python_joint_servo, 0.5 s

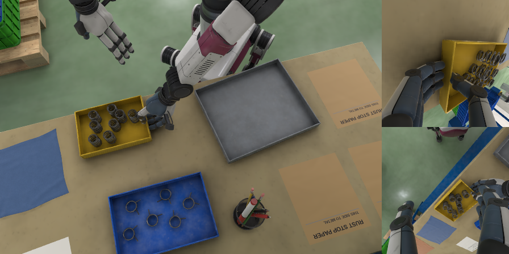R joints 151 16 48 87 139 75 136, 579 -101 1072, 0 0 -100, 0 100 0, 126, tips 0 -75 145, 23 74 147, 0 74 147, -23 74 147. L joints 135 8 24 98 134 3 2, 660 55 845, 38 -39 -84, 59 -59 55, 4, tips 0 12 144, 23 -10 146, 0 -10 146, -23 -10 146. Torso joints 148. Camera 924 419 1764, -32 -22 -92, -50 87 -4
right.servo_j([2.633, 0.280, 0.845, 1.513, 2.422, 1.317, 2.382])
right.gripper.move(0.126)
right.move_thumb(0.000, -0.075, 0.145)
right.move_index(0.023, 0.074, 0.147)
right.move_middle(0.000, 0.074, 0.147)
right.move_ring(-0.023, 0.074, 0.147)
left.servo_j([2.357, 0.139, 0.420, 1.710, 2.337, 0.048, 0.030])
left.gripper.move(0.004)
left.move_thumb(0.000, 0.012, 0.144)
left.move_index(0.023, -0.010, 0.146)
left.move_middle(0.000, -0.010, 0.146)
left.move_ring(-0.023, -0.010, 0.146)
torso.move(0.148)

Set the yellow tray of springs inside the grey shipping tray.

right.servo_j([2.632, 0.281, 0.845, 1.515, 2.422, 1.315, 2.382])
left.servo_j([2.477, 0.205, 0.466, 1.775, 2.319, 0.098, 0.047])
left.gripper.move(0.000)
left.move_thumb(0.000, -0.010, 0.131)
left.move_index(0.023, 0.003, 0.140)
left.move_middle(0.000, 0.004, 0.140)
left.move_ring(-0.023, 0.004, 0.140)
